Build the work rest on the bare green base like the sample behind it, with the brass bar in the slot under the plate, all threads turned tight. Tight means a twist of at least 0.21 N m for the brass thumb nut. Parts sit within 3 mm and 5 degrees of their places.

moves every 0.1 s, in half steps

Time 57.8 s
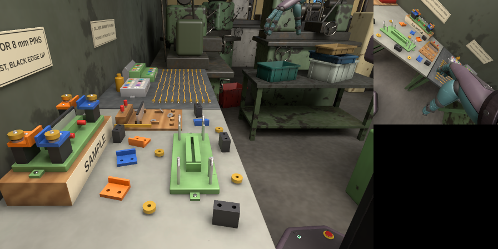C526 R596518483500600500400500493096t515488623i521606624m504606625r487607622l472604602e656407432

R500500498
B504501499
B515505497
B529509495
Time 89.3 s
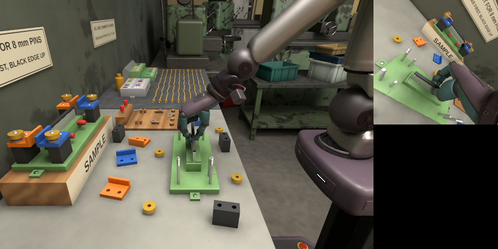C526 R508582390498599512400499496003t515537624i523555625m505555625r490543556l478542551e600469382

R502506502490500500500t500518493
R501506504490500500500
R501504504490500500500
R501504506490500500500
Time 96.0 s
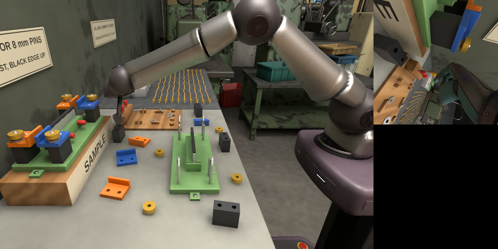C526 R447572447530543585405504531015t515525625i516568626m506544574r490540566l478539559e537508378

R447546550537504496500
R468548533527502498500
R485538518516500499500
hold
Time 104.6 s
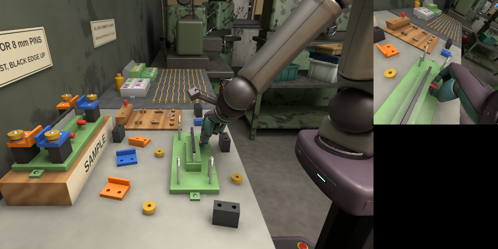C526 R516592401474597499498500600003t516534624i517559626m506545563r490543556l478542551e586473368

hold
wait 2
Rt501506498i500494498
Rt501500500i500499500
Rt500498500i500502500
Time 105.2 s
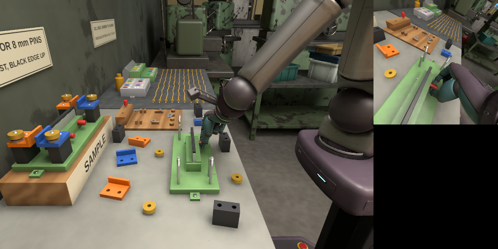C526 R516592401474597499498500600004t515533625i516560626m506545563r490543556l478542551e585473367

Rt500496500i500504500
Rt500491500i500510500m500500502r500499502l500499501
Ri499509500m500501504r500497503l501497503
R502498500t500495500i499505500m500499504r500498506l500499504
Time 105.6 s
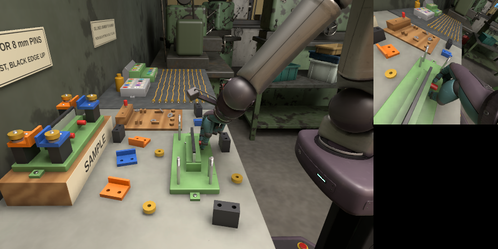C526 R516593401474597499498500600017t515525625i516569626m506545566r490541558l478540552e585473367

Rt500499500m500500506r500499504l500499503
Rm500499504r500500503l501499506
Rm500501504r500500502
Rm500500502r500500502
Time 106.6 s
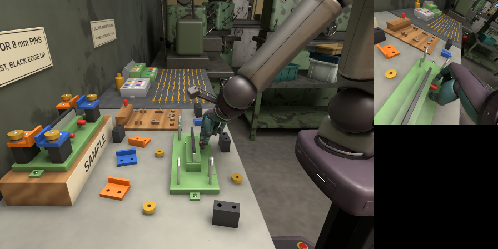C526 R516591401474597500498500600017t515525625i515569626m506544573r490540565l479539559e587472368

R505430505518486499500m500499501
R490420515533472497500
R467414529549456496500
R441424551560446491500
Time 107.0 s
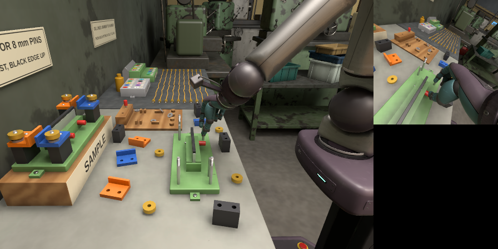C526 R515579404475596511485485598016t515525625i515568626m507543574r490540566l479539559e595470372

R416444570569440487500
R395466585572440481500
R379484598573442475500
R370496607571444471500
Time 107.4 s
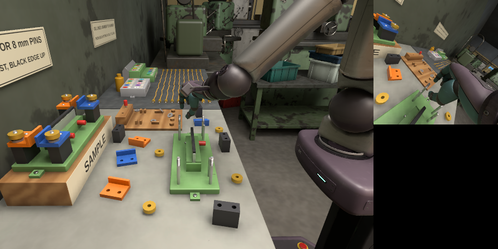C526 R500571417476589539453455576016t515525625i515568626m507543574r490540566l479539559e586473368

R367502610570444467500
R366506614569446460500
R366508616570450456500
R366508616568454452500
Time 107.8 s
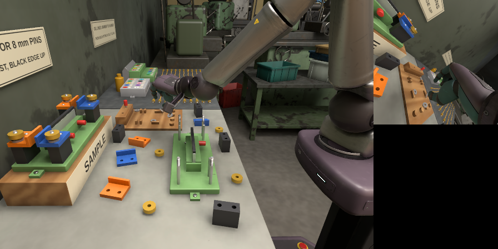C526 R478570436478574564425446537016t515525625i515568626m507543574r490540566l479539559e565483365

R366508616569458450500e378590527
R368510615569462446500e384598530
R373514611570466442500e392606531
R385522601566470442500e400612531
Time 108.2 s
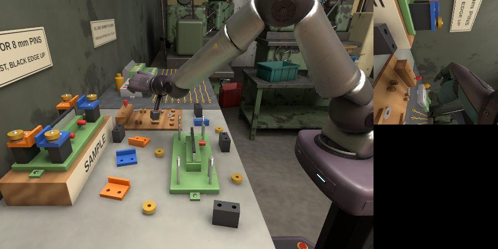C526 R456571455481551584407464501016t515525625i515568626m507543574r490540566l479539559e546497369

R399534589561476445500e409618526
R422544569550482453500e424612518
R450554545536488465500e444596509
R474550524524492477500e463570504
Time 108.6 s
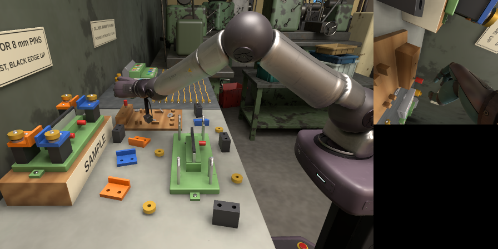C526 R442576468482530594402494483016t515525625i515568626m507543574r490540566l479539559e533515371

R490534511512496488500
hold
hold
hold
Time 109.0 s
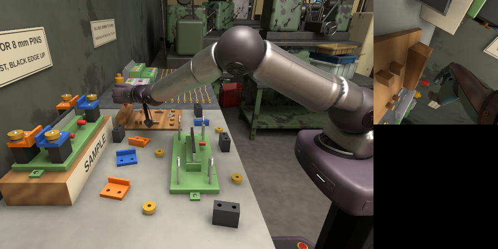C526 R441580469482526595402500481016t515525625i515568626m507543574r490540566l479539559e531520372

hold
R502516500
R502530502
R502538502
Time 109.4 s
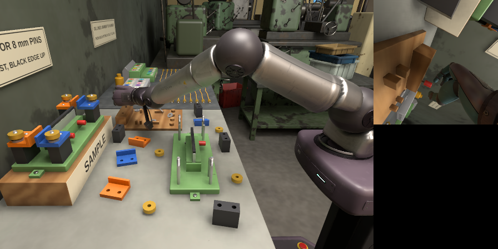C526 R441583469482526595402500481016t515525625i515568626m507543574r490540566l479539559e530521372

R502534502
R502522500
hold
hold
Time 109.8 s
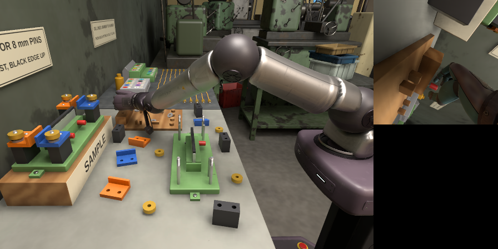C526 R441587469482526595402500481016t515525625i515568626m507543574r490540566l479539559e529523372

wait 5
R502496500
hold
hold
hold
Rt500506500i500493500
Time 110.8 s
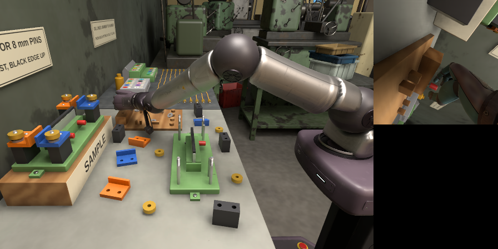C526 R441587469482526595402500481016t515525625i515568626m507543574r490540566l479539559e529523372

hold
Ri500493500
Rt500505500i501493500
Rt500505500i501493500
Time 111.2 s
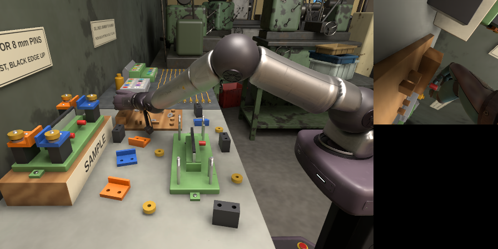C526 R441587469482526595402500481007t516530625i516561626m507543574r490540566l479539559e529523372

Ri501493500
Rt500503499i501495498
Rt500507497i501491496m500500498r500500499l500501499
Rt501512496i502488495m500500497r500500497l500500497
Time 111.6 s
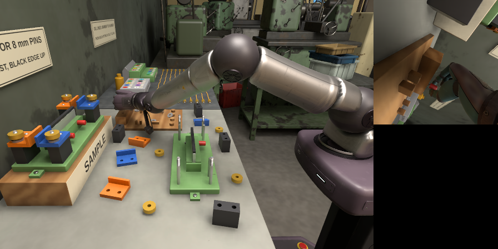C526 R440587469482526595402500481004t515532625i516558626m506543574r490540566l479539559e529523372

Rt501513496i502488495l501500497
R502496500i502488496m500500497r500500497l501500497
R502476500m500500497r500500497l501501497
R502450500500500502500m500500497
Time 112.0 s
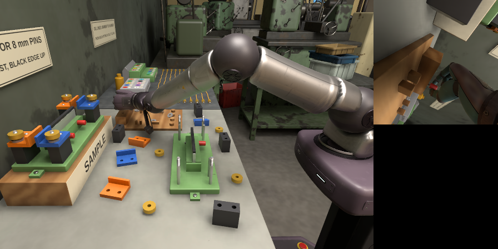C526 R440586469482526595402500481003t516533624i516558626m507544570r490540562l479539555e529523373

R502410498492502509500t501511497m500500497r500500497l500500498e525448498
R503380494485504518500m500500497r500500497l500500498e535430495
R504362474477508529500
R504364448474510538500m500500497r500501498l500501498
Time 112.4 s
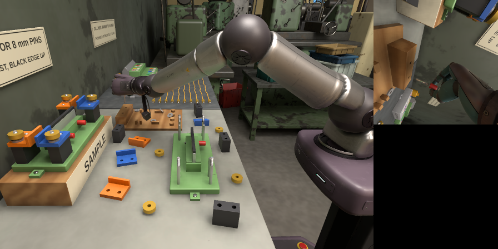C526 R440570468482530593402491484003t516533624i516557626m507544567r490540558l479540553e534513372

R504392410475512545500e540466411
R505426379477512545500e534500378
R505464355481514544500t501512496m500501498r499501499l500501499e529532355
R509490343481514542500e533544355
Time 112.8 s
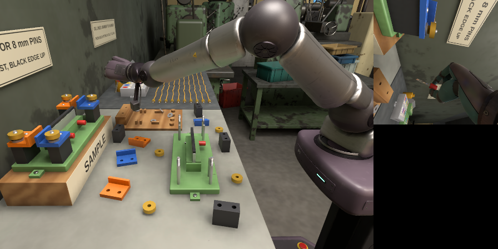C526 R440556451479538590406466493003t516533624i516557626m507544564r490541557l479541551e541509356

R518508339480514539500
R529518341476516539500t501511497r500501499
R549522348470518536500
R569526357464520535500
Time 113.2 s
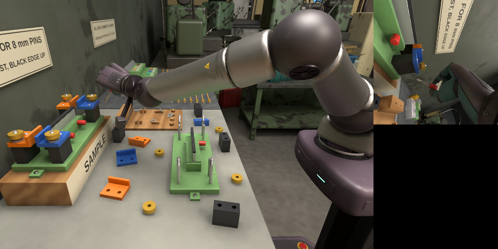C526 R442557428477543587415448503003t516533624i516557626m507545563r490542556l478541551e549512337

R593526371456520535500
R613526386450522535500
R629524403446526534500
R642522419442528533500
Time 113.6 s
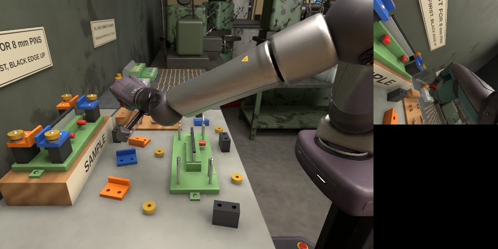C526 R459562404475561575430435530003t516532624i516557626m507545563r490542556l478541551e564503329

R652520435442530531500
R658520446445530528500
R663518455448530524500
R666518462448530520500e614412563
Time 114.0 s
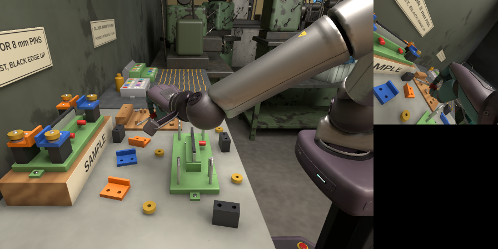C526 R484566393474577558449438559003t516532624i516557626m507545563r490542556l478541551e583490330

R667518468449532518500e610414582
R667520472449532516500e605418602
R664528474447534514500
R658540475445536512500
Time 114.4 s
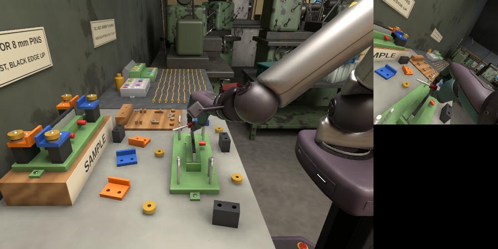C526 R510570386473588539467453582003t516532624i516557626m507545563r490542556l478541551e600477344

R637562477440540511500t502512496i501489496
R612582481436542508500
R571596489441538505500
R533596495447532502500
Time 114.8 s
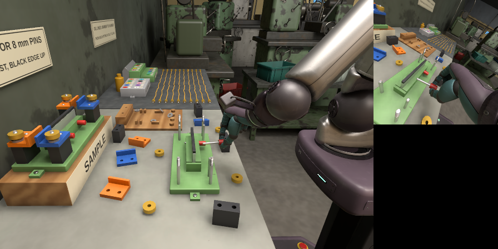C526 R530582382474595514488483598003t516533624i516557626m507545563r490542556l478541551e606472357

R504574499464522500500
R488546502476514500500
R486522502
hold
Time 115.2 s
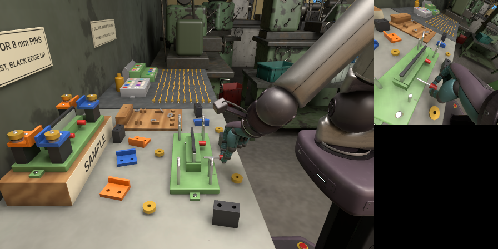C526 R529592381474597500499499600003t516533624i516557626m507545563r490542556l478541551e601474352

hold
hold
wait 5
R501500504
R499500506
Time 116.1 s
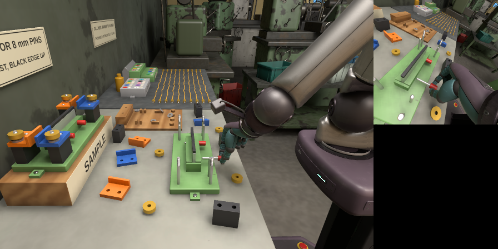C526 R529592381474597500499500600003t516533624i516557626m507545563r490542556l478541551e600474351

hold
R497500506
R497500504
R496500501
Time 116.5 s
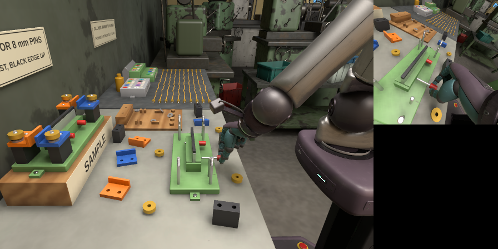C526 R528592382474597500499500600003t516533624i516557626m507545563r490542556l478541551e600474351

R496500501
R494498501
R493498503
R493498503
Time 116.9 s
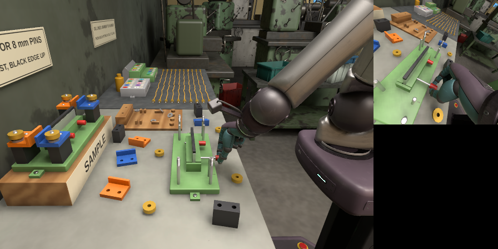C526 R527592381474597500499500600003t516533624i516557626m507545563r490542556l478541551e599475350

hold
R498500502
hold
hold
Rt500511497
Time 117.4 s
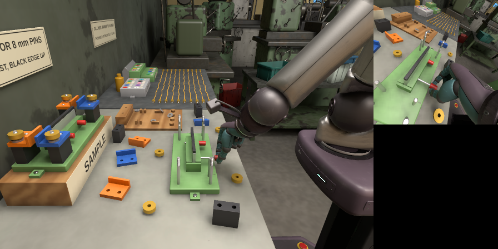C526 R526592381474597500499500600003t516533624i516557626m507545563r490542556l478541551e598475350

hold
hold
hold
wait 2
R501500504
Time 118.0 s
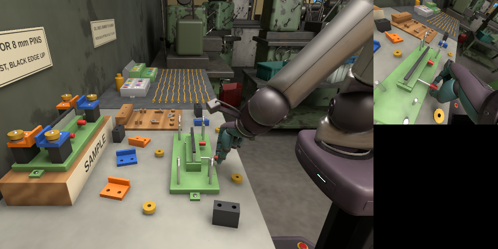C526 R526592382474597500499500600003t515533624i516557626m507545563r490542556l478541551e598475350

hold
hold
hold
R491498503
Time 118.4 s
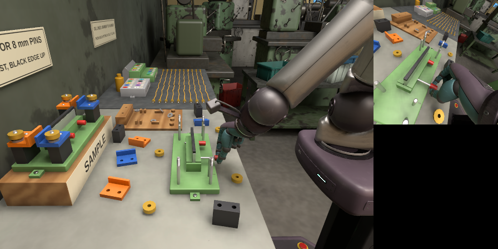C526 R526592382474597500499500600003t515533624i516557626m507545563r490542556l478541551e598475350

R483498503
R473500502
R467500503
R463500502
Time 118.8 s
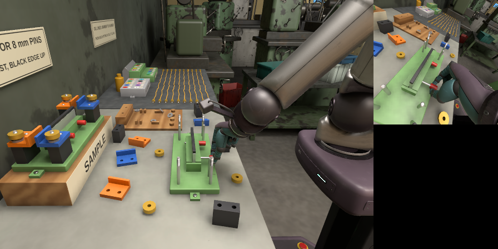C526 R522592382474597500499500600003t515533624i516557626m507545563r490542556l478541551e596476348

R461498502
R467498501
R475498502
R486500502t502512497
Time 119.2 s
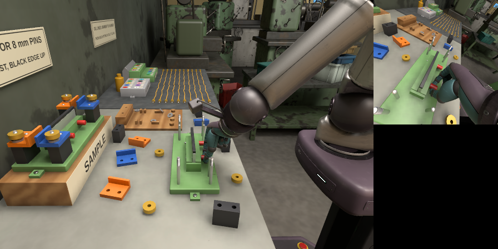C526 R517592382474597500499500600003t515533624i516557626m507545563r490542556l478541551e592478346

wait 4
Rt501506498i501494498
Rt501500500i500499500
Rt500498500i500502500
Rt500496500i499504500
Rt500491500i499511499m500500502r500499502l500499501
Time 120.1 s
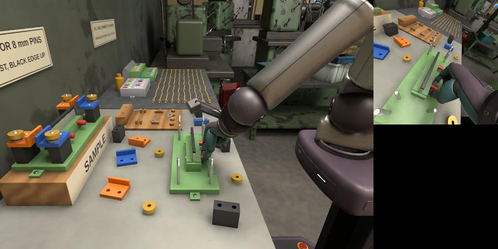C526 R516592382474597500499500600007t515530624i516559626m507545563r490542556l478541551e591478346

Rm500499505r500497503l500498505
Rt501497500i500507500m500499504r500498506l500499504
Rt500501500i500502500m500499507r500499504l500499503
R502498502m500501504r500500503l501500502
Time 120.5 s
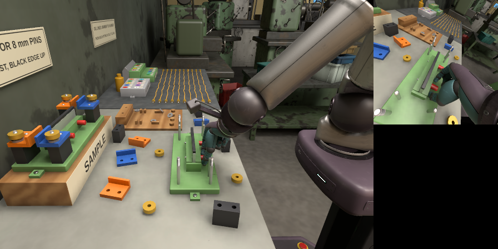C526 R516592382474597500499500600017t515524624i515569625m507544568r490540561l478540555e591478346

Rt500501500i500499500m499501504r500500502
Rm499500502r500500502l500500502
Rm500499503r500500502l500500502
R504492503m500500502r500500502
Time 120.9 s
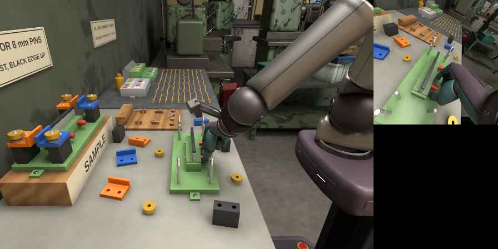C526 R516592382474597500499500600016t515525624i515569625m506543573r490540564l478539557e591478346

R506478501m500500502r500500502l500500502
R508460501r500500502
R508442501
R508438503l501500501
